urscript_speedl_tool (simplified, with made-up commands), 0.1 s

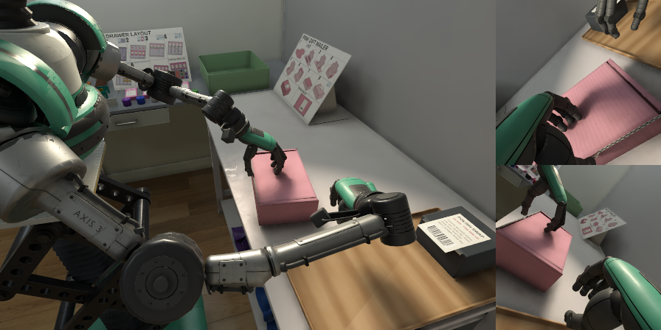R 190 468 459, 1 94 33, -3 -33 94, 30, tips 15 25 125, 21 70 126, 4 71 125, -12 70 122, -28 72 110. L 29 479 631, 2 100 -1, -100 2 -9, 59, tips 14 -10 124, 21 -82 125, 4 -85 125, -13 -77 122, -28 -78 109. Base. Camera 1346, -2 59 81, 100 3 0

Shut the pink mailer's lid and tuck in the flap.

right: speedl(in_tool([-0.045, -0.039, -0.029, -0.19, -0.38, 0.56]), a=5)
right: rq_move(174)
right: set_thumb([0.000, 0.000, 0.000])
right: set_index([0.000, 0.000, 0.000])
right: set_middle([0.000, 0.000, 0.000])
right: set_ring([0.000, 0.000, 0.000])
right: set_little([0.000, 0.000, 0.000])
left: speedl(in_tool([-0.010, 0.003, -0.061, 0.08, -0.01, 0.00]), a=5)
left: rq_move(102)
left: set_thumb([0.000, 0.000, 0.000])
left: set_index([0.000, 0.000, 0.000])
left: set_middle([0.000, 0.000, 0.000])
left: set_ring([0.000, 0.000, 0.000])
left: set_little([0.000, 0.000, 0.000])
set_base([0.000, 0.000, 0.00])
